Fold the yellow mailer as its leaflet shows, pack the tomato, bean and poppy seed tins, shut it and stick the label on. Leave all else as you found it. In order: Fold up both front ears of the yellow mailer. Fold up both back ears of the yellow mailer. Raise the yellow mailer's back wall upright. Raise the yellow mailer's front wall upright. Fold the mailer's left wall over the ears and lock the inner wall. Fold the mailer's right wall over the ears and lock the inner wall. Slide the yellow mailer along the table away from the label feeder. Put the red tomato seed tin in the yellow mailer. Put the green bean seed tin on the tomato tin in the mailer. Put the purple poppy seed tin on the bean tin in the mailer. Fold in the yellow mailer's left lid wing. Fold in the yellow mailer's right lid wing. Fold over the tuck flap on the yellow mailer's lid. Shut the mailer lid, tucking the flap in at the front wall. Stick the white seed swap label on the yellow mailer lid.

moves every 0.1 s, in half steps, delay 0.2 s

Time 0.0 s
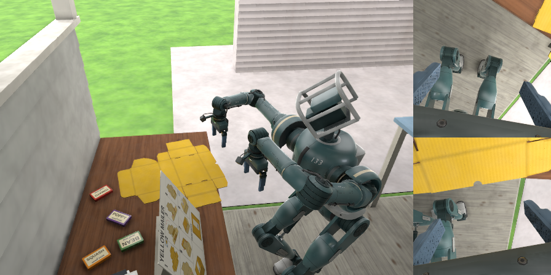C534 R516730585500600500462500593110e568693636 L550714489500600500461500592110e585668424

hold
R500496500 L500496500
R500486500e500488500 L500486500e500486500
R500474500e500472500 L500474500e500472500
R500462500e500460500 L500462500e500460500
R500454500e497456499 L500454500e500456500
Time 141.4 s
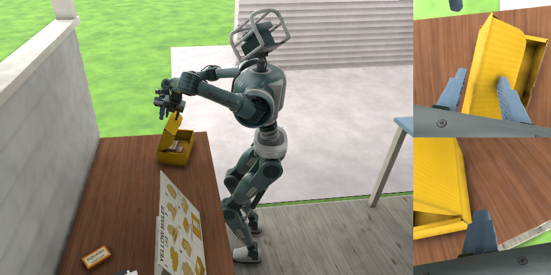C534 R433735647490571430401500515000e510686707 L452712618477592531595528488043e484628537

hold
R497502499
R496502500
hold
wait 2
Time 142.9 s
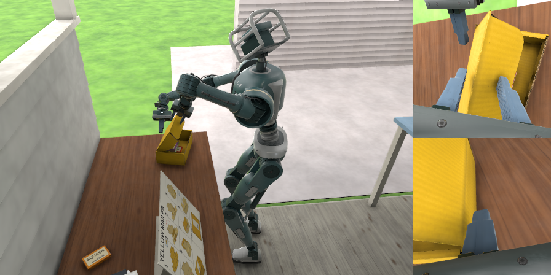C534 R435751628498558419400500503000e506699692 L459718617458585532587548489043e483631537

L523540499503500523500
R506504498 L522546499504500524500
L520546500503500523500
L512530502503500516500e488538527
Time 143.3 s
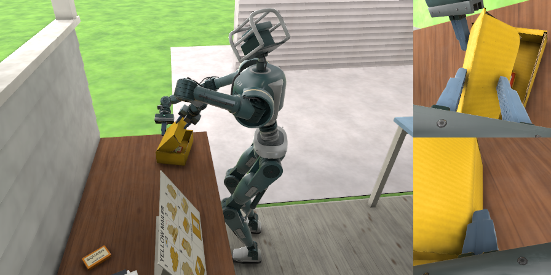C534 R438751627499557418400500502000e508700694 L465726616445577533579561490043e478640541

hold
hold
hold
L497512503502500506500
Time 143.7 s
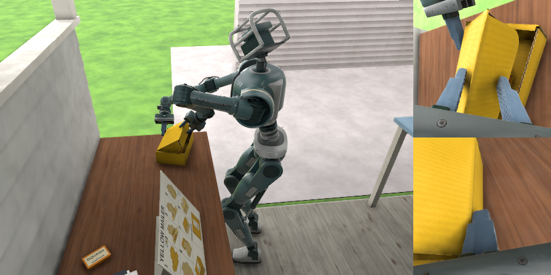C534 R438751627499557418400500502000e508700694 L468731616438571534573568491043e477645544

L499524503503500512500
L501532502502500514500e489556509
L500530500501502513504e491560499
L497522499498500496500e496530486
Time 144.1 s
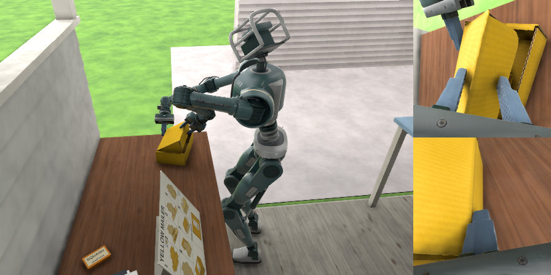C534 R438751627499557418400500502000e508700694 L469733616435568535570571492043e476651546

L497512499496500480519
L499508498495498469500
R500498500502500499500 L504510498495500469500
R489486516504504500500e494480511 L513520499497500473500
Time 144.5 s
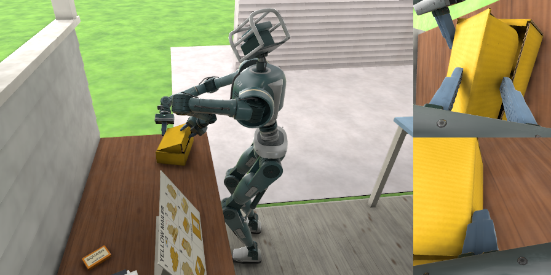C534 R438752627499557418400500502000e508700694 L470737615440572534574566490062e476653542

R479468531508506499500 L521536498496500476497
R484454544514510498500 L523550497497500482500
R499450542516512497500 L523564497496500485508
R504446544519514498500 L524578496
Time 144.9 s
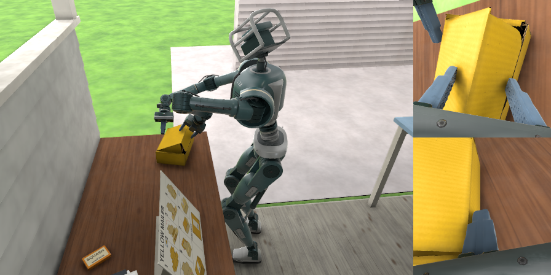C534 R435747631497560420400500505000e507694698 L470737615449580533582556490067e476651540

R505448541518512497500 L526590495
R492522486493496499500 L496502502499500498500
R489548470485490500500
hold
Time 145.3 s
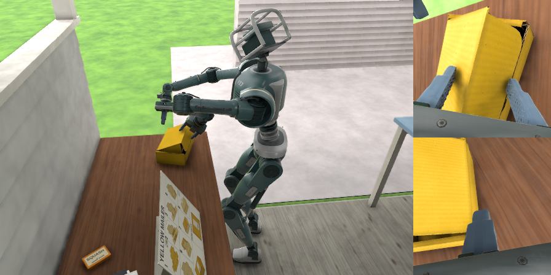C534 R437736639490570429401499513000e509689704 L471738615444576534578562492070e476653541

hold
hold
hold
hold
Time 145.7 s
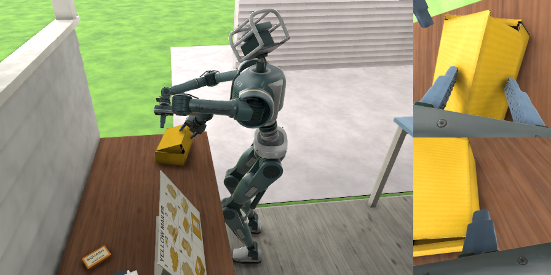C534 R436742635493565424400500509000e509692702 L471738616446578533580559491066e476653540

hold
R498504496 L497500499500500500492
R496522480494496501500 L496488500499502498500e503478501
R494540466487490501500 L491474499e506464498
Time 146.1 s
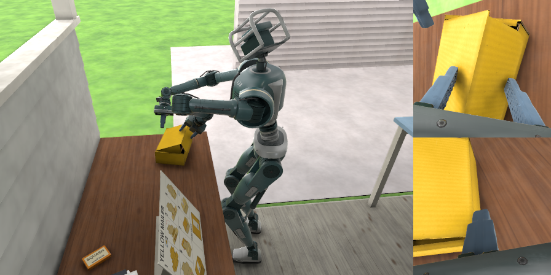C534 R436742635494565424400500509000e508692702 L470738616447578533580559491066e476653540

R500544461486490502500 L489466500497502499500e507464491
R508536468490492502500 L491468499497502497500e508470488
R505518482 L496478500e506478493
R506510493
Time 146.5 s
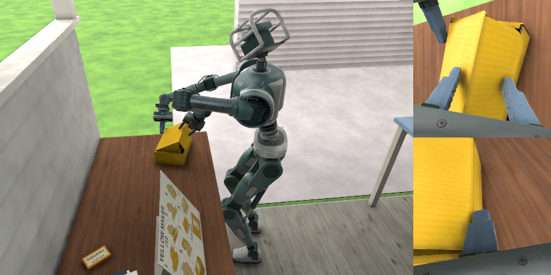C534 R435750628498558418400500503000e506698693 L469731616449579533581557489058e477646539

hold
hold
L491500499501498508490
L484500498502498514485
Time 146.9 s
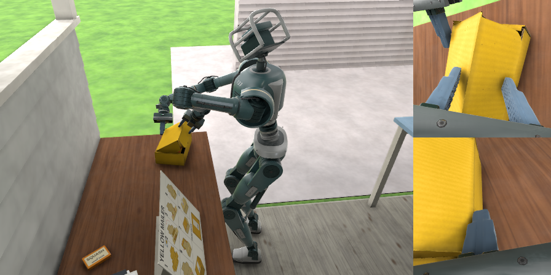C534 R436750627498557418400499502000e506698693 L469730616449580533582557489058e477645539

L482502499503498518500
L487506499503498518500
L494510501502500514500
L498510501500500511500
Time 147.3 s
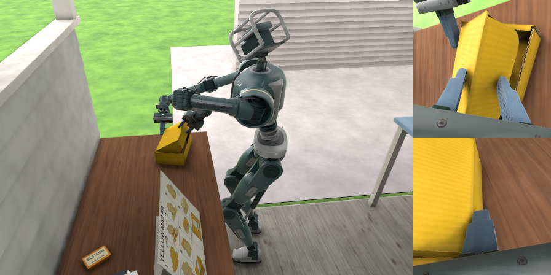C534 R436750627498557418400499502000e506698693 L466730615440573533575566491043e477648540

L498508501
hold
hold
hold
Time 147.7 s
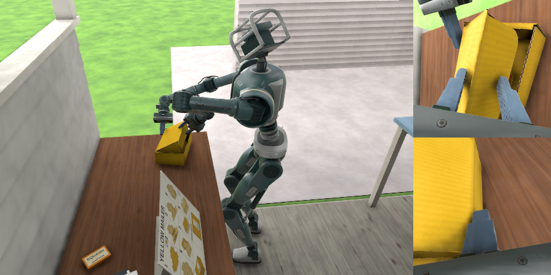C534 R436750627498557418400499502000e506698693 L466732615437570533572569491043e476650541

L498508501502500504500
L500516500502500506500
L502520499
L502520499
L502522499
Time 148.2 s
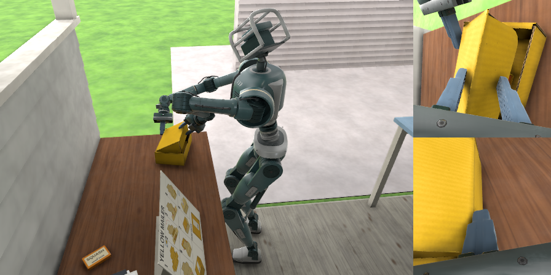C534 R436750627498557418400499502000e506698693 L467734615435568534570571492043e475653542

L502522499e498512512
L500516500499500498500
hold
hold
